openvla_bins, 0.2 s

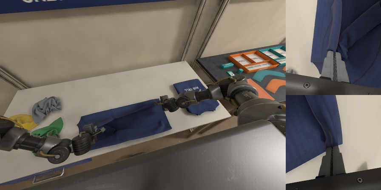R 150 58 862, -16 -2 99, -21 -98 -6, 2. L -319 222 688, -16 -4 99, 20 98 7, 3. Base. Head -14 54. Camera 1603, 0 -58 -81

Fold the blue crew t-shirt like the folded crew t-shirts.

128 131 129 132 127 129 0 127 133 129 132 127 128 1 128 128 128 128 128
